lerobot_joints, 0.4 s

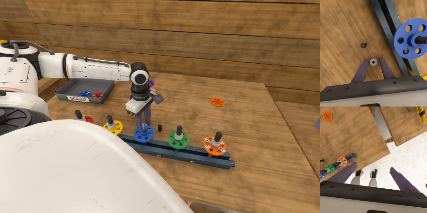R joints 117 15 -98 71 -65 98 -124, 503 -70 293, 0 0 -100, 0 -100 0, 128. L joints 68 86 -84 113 82 -76 136, 355 433 14, 0 0 -100, -95 -31 0, 44. Torso joints 339. Base. Head 49 42. Camera 125 63 515, 49 56 -67, 75 -66 0
{"right_j1.pos": 117.3, "right_j2.pos": 15.4, "right_j3.pos": -98.0, "right_j4.pos": 71.2, "right_j5.pos": -65.0, "right_j6.pos": 98.0, "right_j7.pos": -124.3, "right_grip.pos": 100, "left_j1.pos": 67.8, "left_j2.pos": 86.0, "left_j3.pos": -84.2, "left_j4.pos": 112.6, "left_j5.pos": 82.2, "left_j6.pos": -75.7, "left_j7.pos": 135.7, "left_grip.pos": 34, "t1.pos": 339.3, "forward.pos": 0.0, "left.pos": 0.0, "turn_left.pos": 0.0, "pan.pos": 49.0, "tilt.pos": 42.0}

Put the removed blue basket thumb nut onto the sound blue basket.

{"right_j1.pos": 117.3, "right_j2.pos": 15.4, "right_j3.pos": -98.0, "right_j4.pos": 71.2, "right_j5.pos": -65.0, "right_j6.pos": 98.0, "right_j7.pos": -124.3, "right_grip.pos": 100, "left_j1.pos": 67.8, "left_j2.pos": 86.0, "left_j3.pos": -84.2, "left_j4.pos": 112.6, "left_j5.pos": 82.2, "left_j6.pos": -75.7, "left_j7.pos": 135.7, "left_grip.pos": 0, "t1.pos": 339.3, "forward.pos": 0.0, "left.pos": 0.0, "turn_left.pos": 0.0, "pan.pos": 48.9, "tilt.pos": 42.0}
